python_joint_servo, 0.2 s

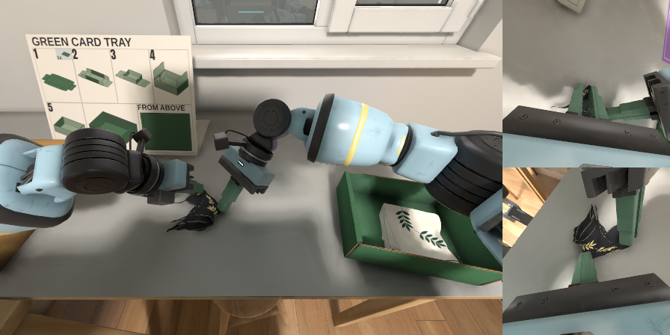R joints 121 17 -88 85 121 -72 -69, 474 59 797, -41 50 -76, 77 64 1, 0. L joints 109 51 -73 127 65 -70 75, 515 132 800, 42 -38 -83, -9 -92 37, 13. Torso joints 252. Base. Head 0 46. Camera 240 -1 1154, 70 0 -72, 0 -100 0
right.servo_j([2.113, 0.290, -1.540, 1.478, 2.119, -1.251, -1.196])
right.gripper.move(0.000)
left.servo_j([1.900, 0.893, -1.278, 2.212, 1.128, -1.216, 1.312])
left.gripper.move(0.013)
torso.move(0.252)
base.move(0.000, 0.000, 0.000)
head.move(-0.001, 0.799)

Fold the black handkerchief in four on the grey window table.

right.servo_j([2.111, 0.289, -1.546, 1.478, 2.114, -1.253, -1.194])
left.servo_j([1.920, 0.908, -1.262, 2.212, 1.170, -1.236, 1.287])
left.gripper.move(0.021)
